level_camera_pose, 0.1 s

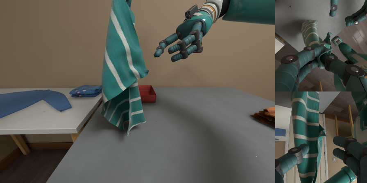R 76 -5 265, -71 58 -39, 49 0 -87, 40, tips 0 -29 145, 12 28 147, -12 28 147. L -32 -126 268, 13 98 -12, 73 -18 -66, 0, tips 0 4 146, 12 -1 146, -12 -6 148. Base. Head 0 22. Camera 1080, 0 37 93, 100 0 0
R519499316429558461549500413040t500500500i500500500m500500500 L492468317513598488573482434000t500500500i500500500m500500500 B500500500 E500500

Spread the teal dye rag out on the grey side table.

R514499313430558458552500414040 Lt500467477i500524485m500530482
